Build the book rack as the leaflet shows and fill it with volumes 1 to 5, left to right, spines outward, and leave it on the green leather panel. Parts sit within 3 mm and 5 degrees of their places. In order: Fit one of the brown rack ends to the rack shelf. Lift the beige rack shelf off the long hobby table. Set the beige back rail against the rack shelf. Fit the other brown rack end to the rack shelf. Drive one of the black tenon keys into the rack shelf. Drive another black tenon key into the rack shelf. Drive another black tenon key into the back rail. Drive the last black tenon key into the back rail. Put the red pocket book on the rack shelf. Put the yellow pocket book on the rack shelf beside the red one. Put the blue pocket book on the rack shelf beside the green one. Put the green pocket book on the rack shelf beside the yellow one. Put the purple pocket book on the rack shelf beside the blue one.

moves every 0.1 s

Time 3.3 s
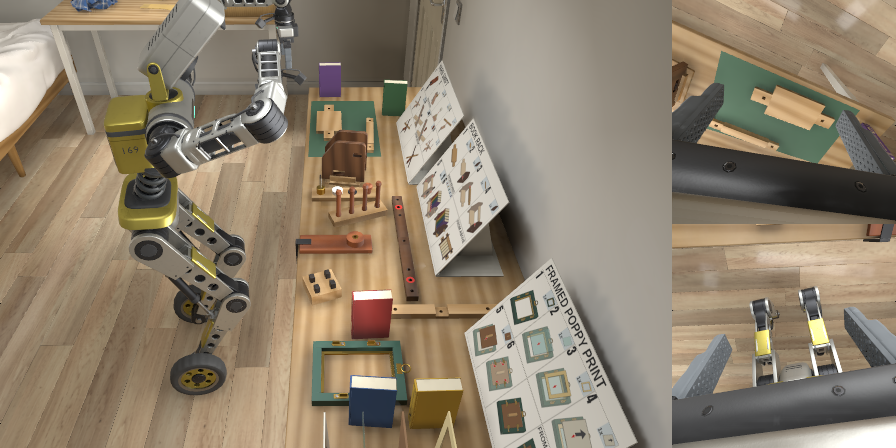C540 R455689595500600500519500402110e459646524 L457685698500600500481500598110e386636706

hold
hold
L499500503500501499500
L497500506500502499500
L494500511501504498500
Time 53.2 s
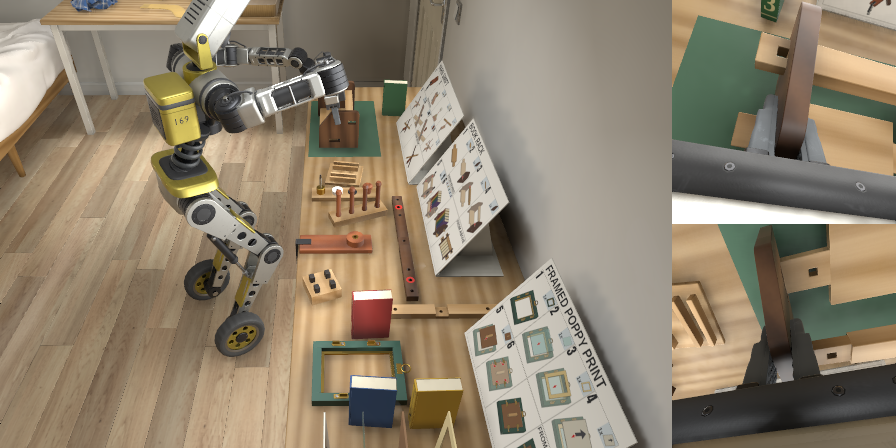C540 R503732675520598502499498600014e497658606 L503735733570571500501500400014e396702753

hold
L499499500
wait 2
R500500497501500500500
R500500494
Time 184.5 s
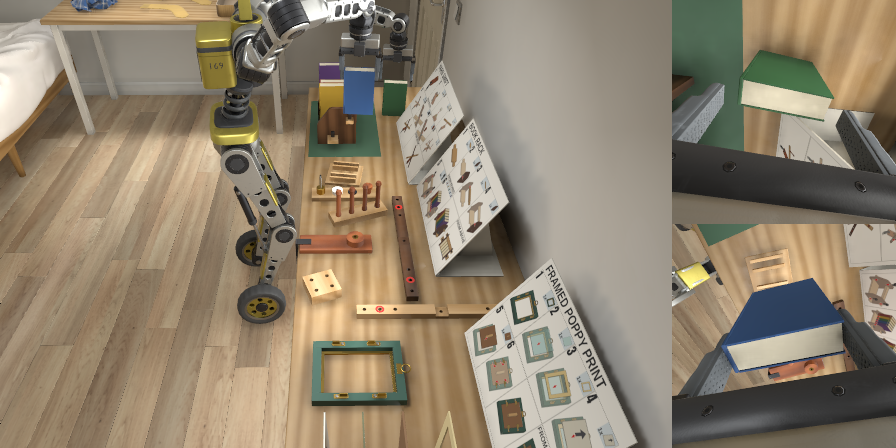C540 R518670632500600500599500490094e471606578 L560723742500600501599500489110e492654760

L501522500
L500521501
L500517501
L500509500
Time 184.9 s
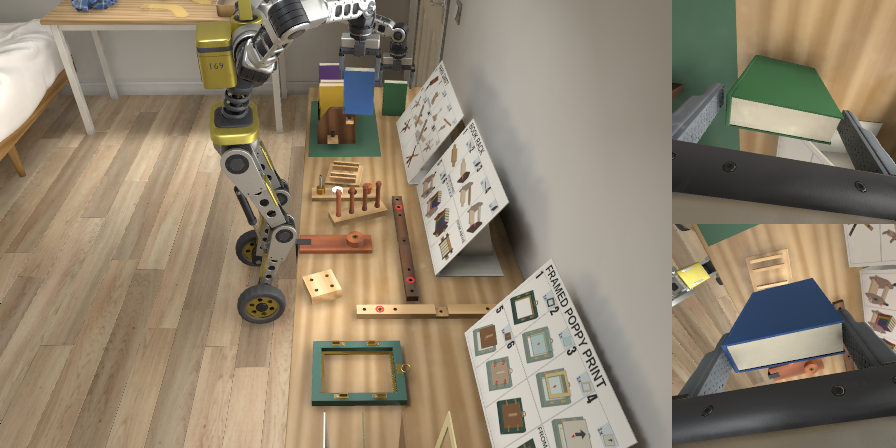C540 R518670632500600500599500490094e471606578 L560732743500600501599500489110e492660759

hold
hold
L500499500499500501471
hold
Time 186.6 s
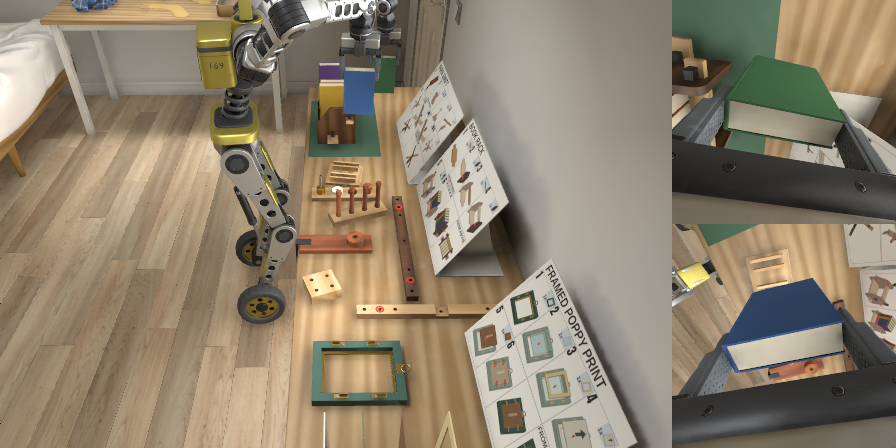C540 R518670632500600500599500490094e471606578 L547705739500600500600500492094e482639774

L470458492499498501500e482474513
L467461492499498501500
L463464491500498500500
L459471489500498500500
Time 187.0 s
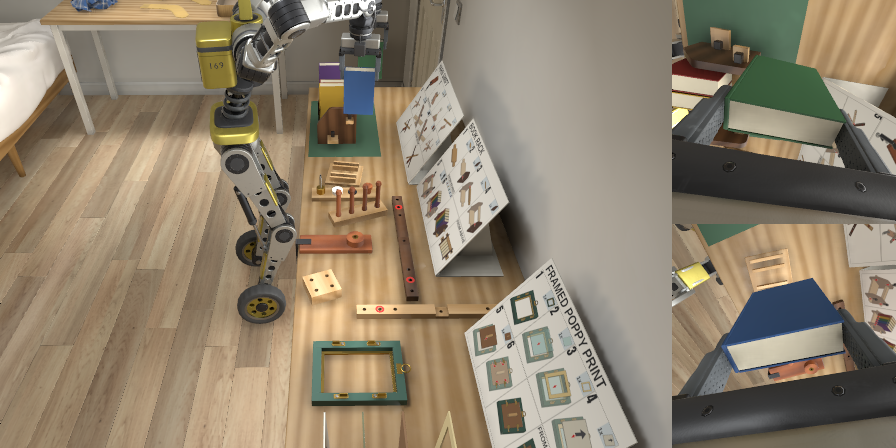C540 R518670632500600500599500490094e472606578 L531686735500600500600500495094e474630780

L455477488500498500500e479486513
L453485488500498501500e478487513
L451491487500498501500e480491512
L452497487500498501500e483495511
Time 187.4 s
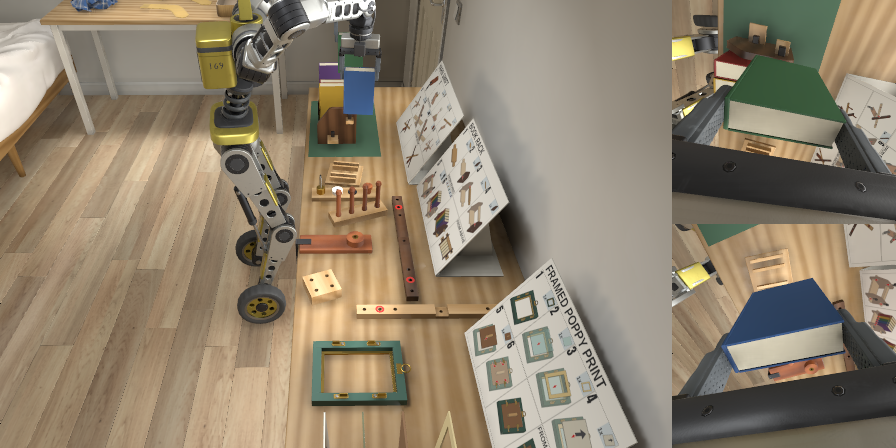C540 R518670632500600500599500490094e471606578 L511679730500600500600500498094e465625785

L456500488500498500500e485496510
L465501491e489497507
L476501494499499501500e492498504
L488501497
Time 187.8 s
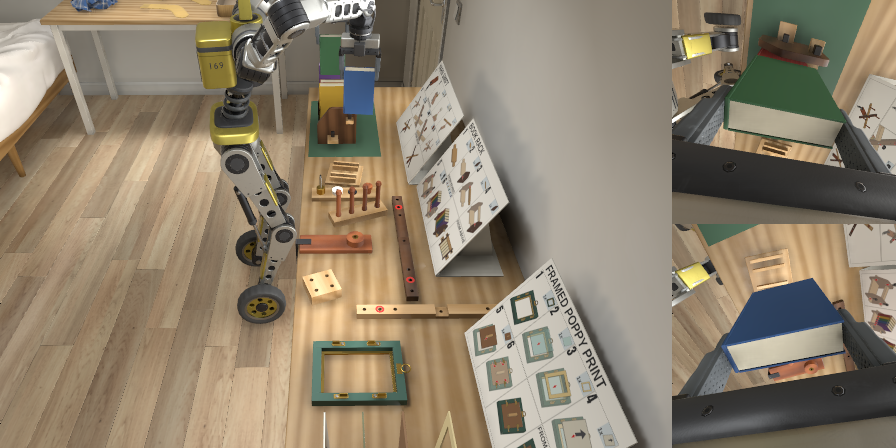C540 R518670632500600500599500490094e471606578 L497680726500600500600500500094e460624789

hold
hold
hold
L500499490
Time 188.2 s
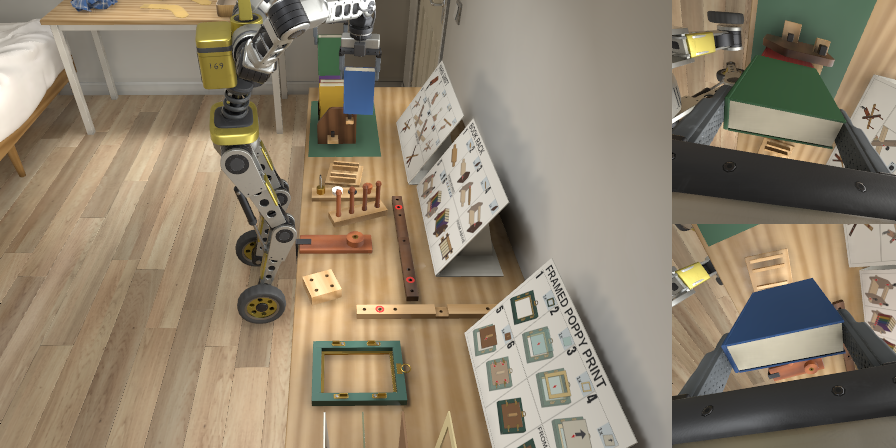C540 R518670632500600500599500490094e471606578 L496680726499600500600501500094e460624789

L499500478
L499500468
L500500463500500499500
L499504462e522488470
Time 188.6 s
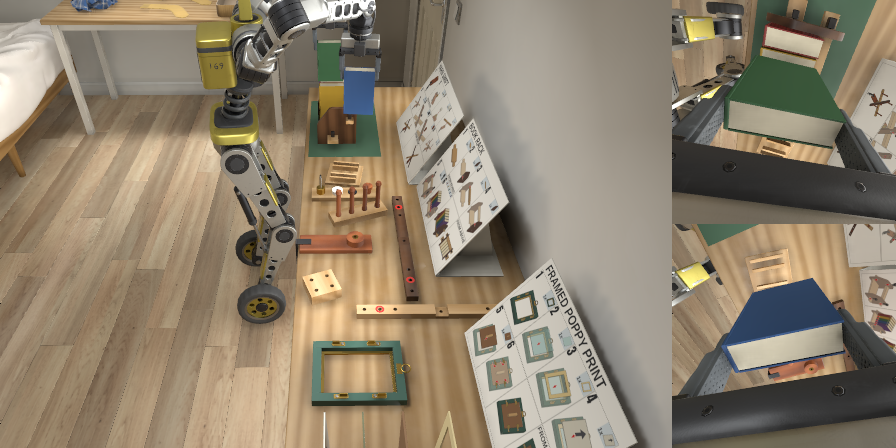C540 R518670632500600500599500490094e471606578 L495681712500600500600500500094e468620780

L499511465e521492471
L499524479e517503482
L500537494e513513493
L500544502e512517498
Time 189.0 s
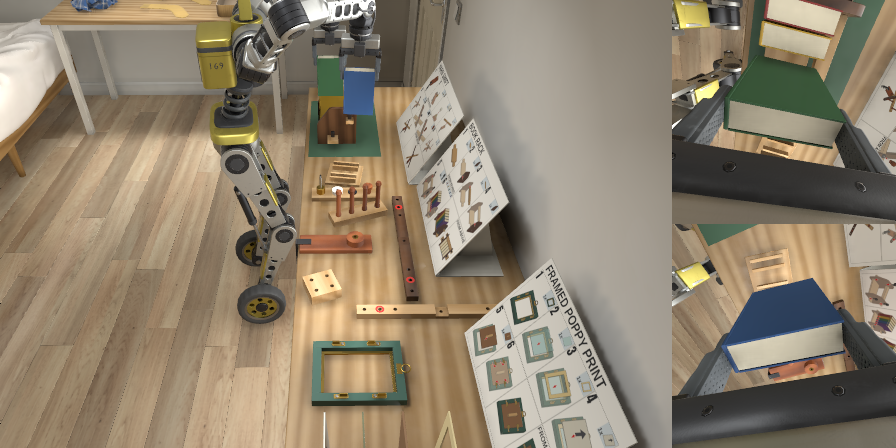C540 R518670632500600500599500490094e471606578 L495690704500600500600500500094e475621772

L499544502e512518498
L500540502e511518498
L501535504e509517499
L503531506e507515500
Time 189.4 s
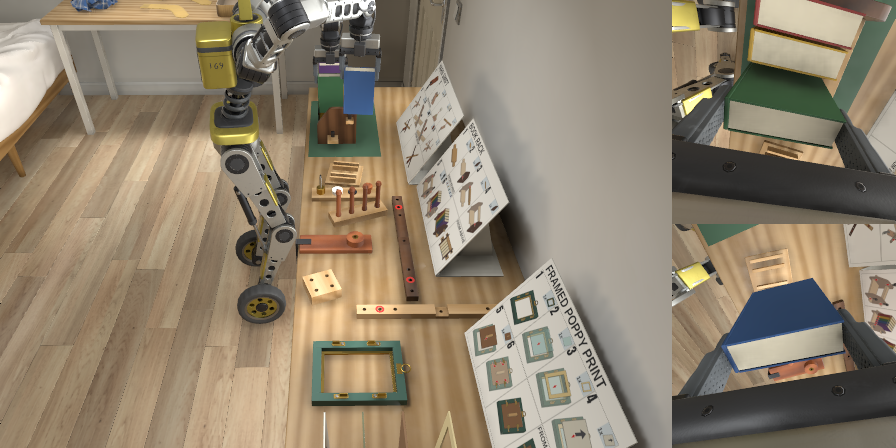C540 R518670632500600500599500490094e471606578 L496710706500600500600500500094e480628772

L503529507
L503524505
L502519504
L500515502
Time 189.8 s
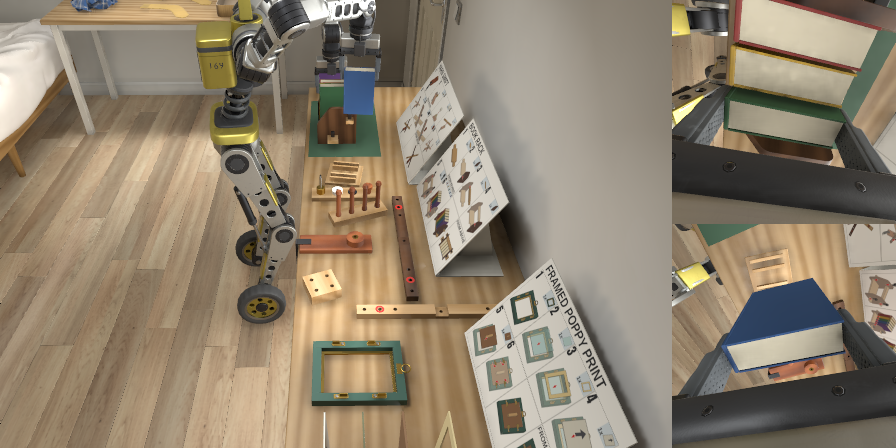C540 R518670632500600500599500490094e471606578 L497720708500600500600500500094e482634772

L499513501
L500507500
L500502501500499500516
hold
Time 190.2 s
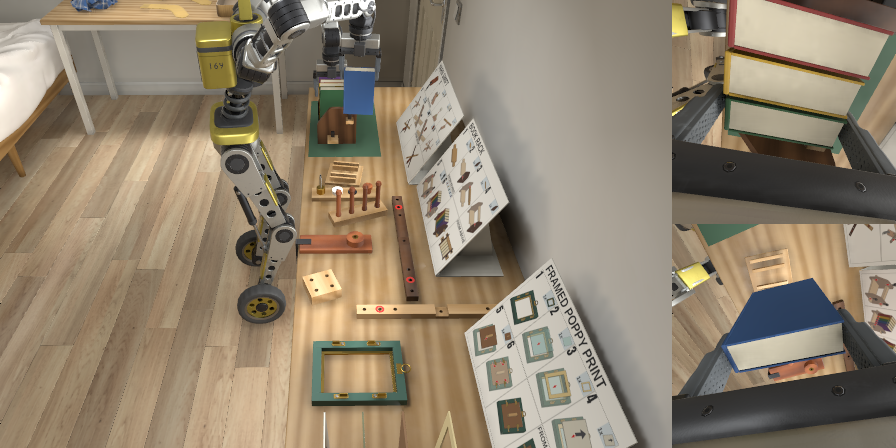C540 R518670632500600500599500490094e471606578 L497722708500600500600500501105e483636772

hold
hold
L500500500
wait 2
L500491500
L500480501
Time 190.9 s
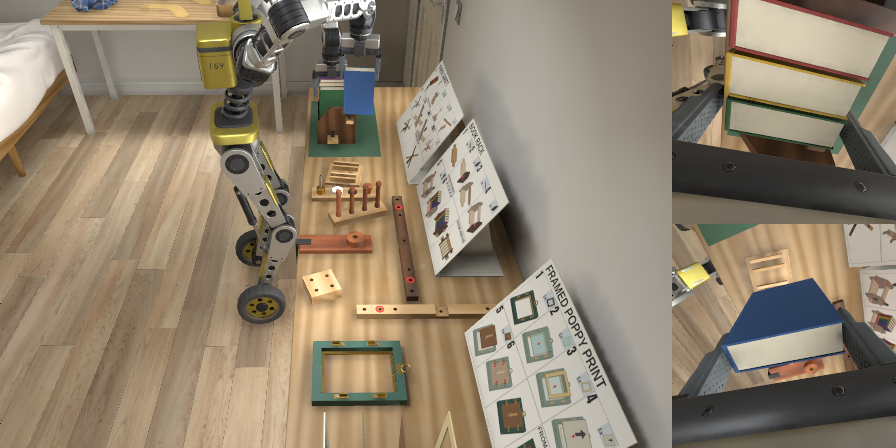C540 R518670632500600500599500490094e471606578 L497721708500600500600500501110e483636772

L500469505
L500465512e483482512
L499475530e473487526
L499488548
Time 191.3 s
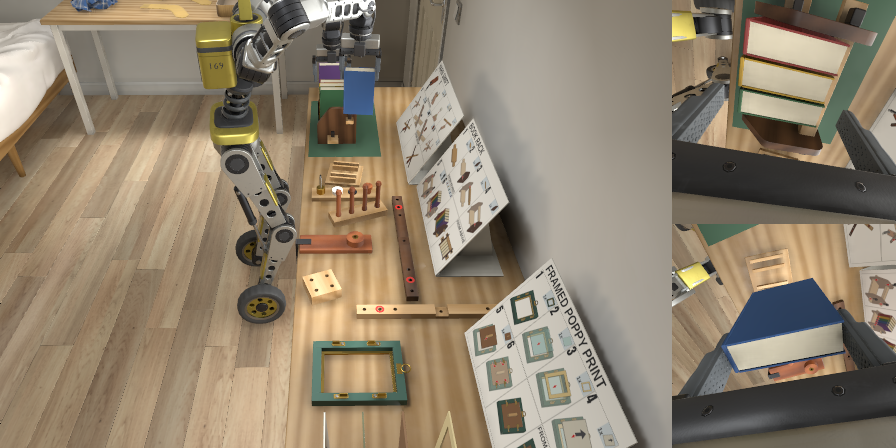C540 R518670632500600500599500490094e471606578 L497710712501600500600499501110e475630779

L498496557
L498498558
L498501558501499501500
L499504558e456515528
